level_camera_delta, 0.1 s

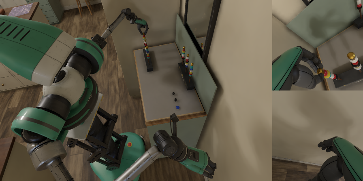R 117 707 183, 0 100 0, 97 0 -23, 96, tips 15 -12 123, 21 106 124, 4 106 125, -13 107 122, -28 104 102. L -60 823 1227, 0 100 0, -98 0 -22, 8, tips 15 -36 124, 24 -60 125, 6 -58 125, -10 -41 57, -22 -41 51. Base. Camera 1865, -11 78 61, 99 14 0

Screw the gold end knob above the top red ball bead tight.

R500500500 L501500499500543500492t501487495i499507497m500507497r499498499l500500500 B500500500
